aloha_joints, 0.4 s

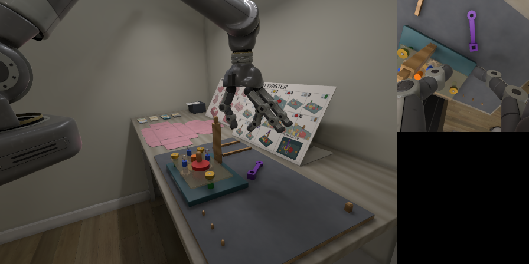R joints 4 40 -44 99 15 65 20, 506 -334 192, -1 1 -100, -15 -99 0, 34, tips 0 -29 176, 30 125 157, 0 28 178, -30 125 157. Torso joints 805. Base. Camera -63 -547 374, 79 52 -32, 53 -85 -8
[0.074, 0.696, -0.768, 1.734, 0.268, 1.126, 0.347, 0.22, 0.000, -0.029, 0.176, 0.030, 0.125, 0.157, 0.000, 0.028, 0.178, -0.030, 0.125, 0.157, 0.805, 0.000, 0.000, 0.000]

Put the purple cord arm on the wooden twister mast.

[0.213, 0.846, -0.652, 1.701, 0.404, 0.967, 0.151, 0.22, 0.000, -0.029, 0.175, 0.030, 0.125, 0.157, 0.000, 0.028, 0.178, -0.030, 0.125, 0.156, 0.804, 0.000, 0.000, 0.000]
